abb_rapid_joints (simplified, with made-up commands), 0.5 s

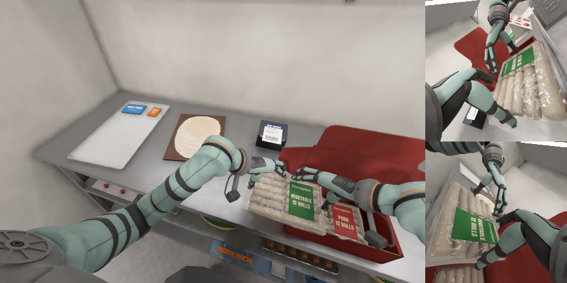R joints 23 49 -19 129 83 -71 16, 408 -133 1015, 18 24 -95, 54 79 31, 81, tips 12 -11 103, 18 89 104, 3 90 106. L joints 31 15 -29 122 64 -94 28, 408 -21 1015, 18 -24 -95, -53 80 -30, 81, tips 12 10 103, 18 -89 104, 3 -90 105. Torso joints 309. Base. Head 19 41. Camera 104 26 1442, 67 24 -70, 32 -95 -2
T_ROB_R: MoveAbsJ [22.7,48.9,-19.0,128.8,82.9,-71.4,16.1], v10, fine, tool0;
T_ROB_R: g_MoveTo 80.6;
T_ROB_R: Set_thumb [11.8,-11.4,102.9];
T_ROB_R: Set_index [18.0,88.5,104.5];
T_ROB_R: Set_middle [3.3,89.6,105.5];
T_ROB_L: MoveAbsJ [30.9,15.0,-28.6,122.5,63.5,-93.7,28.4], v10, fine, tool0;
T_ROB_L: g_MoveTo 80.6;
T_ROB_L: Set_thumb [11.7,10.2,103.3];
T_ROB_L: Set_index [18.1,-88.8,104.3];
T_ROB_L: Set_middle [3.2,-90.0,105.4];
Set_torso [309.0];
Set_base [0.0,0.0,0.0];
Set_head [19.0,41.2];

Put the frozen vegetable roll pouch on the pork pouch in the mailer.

T_ROB_R: MoveAbsJ [22.6,48.2,-19.4,129.4,81.4,-71.4,17.9], v80, fine, tool0;
T_ROB_R: g_MoveTo 72.9;
T_ROB_R: Set_thumb [25.8,15.1,107.3];
T_ROB_R: Set_index [18.1,89.5,103.7];
T_ROB_R: Set_middle [3.4,89.8,105.5];
T_ROB_L: MoveAbsJ [30.8,14.1,-29.1,122.5,62.1,-93.6,29.5], v100, fine, tool0;
T_ROB_L: g_MoveTo 72.2;
T_ROB_L: Set_thumb [26.0,-15.4,107.0];
T_ROB_L: Set_index [18.0,-89.0,104.7];
T_ROB_L: Set_middle [3.1,-90.1,105.4];
Set_base [-1.0,-38.7,-0.1];
Set_head [18.8,41.3];
